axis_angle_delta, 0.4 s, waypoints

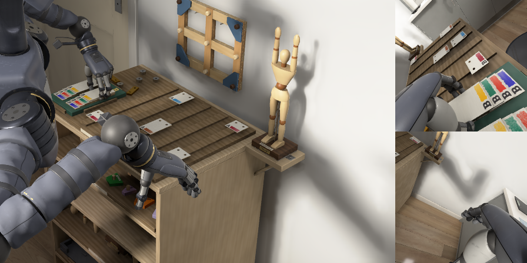R 341 -360 257, 0 0 -100, 94 34 0, 96, tips 15 -12 123, 21 106 124, 4 106 125, -13 107 122, -28 104 102. L 280 508 48, 0 0 -100, -50 87 0, 51, tips 15 -14 125, 24 -80 125, 6 -80 125, -10 -42 56, -22 -42 51. Base. Camera 126 -1453 1109, 21 82 -53, 97 -23 4

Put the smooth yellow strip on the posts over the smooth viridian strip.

right position: 0.0 0.0 0.0
left rotation: -0.22 0.69 -0.69 0.1; gripper: 5.3; thumb: 0.0 0.2 0.0; index: 0.0 -0.2 0.0; middle: 0.0 -0.2 0.0; ring: 0.0 0.0 0.0; little: 0.1 0.1 0.1
base: 0.0 0.0 0.0
